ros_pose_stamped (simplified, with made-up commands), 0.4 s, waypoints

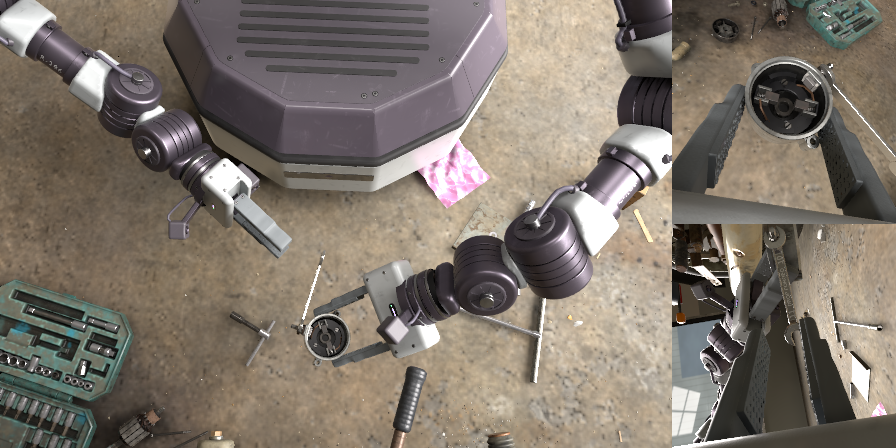R 411 -50 190, 63 77 -13, 2 -18 -98, 26. L 521 14 166, 29 -79 -55, -91 -40 10, 59. Camera 609 26 943, -30 -1 -95, -5 100 0
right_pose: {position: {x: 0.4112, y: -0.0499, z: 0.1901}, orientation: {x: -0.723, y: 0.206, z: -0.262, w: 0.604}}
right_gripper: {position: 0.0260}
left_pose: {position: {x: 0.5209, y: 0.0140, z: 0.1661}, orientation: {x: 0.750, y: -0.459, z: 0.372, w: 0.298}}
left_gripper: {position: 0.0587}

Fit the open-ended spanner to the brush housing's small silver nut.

left_pose: {position: {x: 0.5216, y: 0.0147, z: 0.1720}, orientation: {x: 0.748, y: -0.456, z: 0.374, w: 0.303}}
left_gripper: {position: 0.0494}
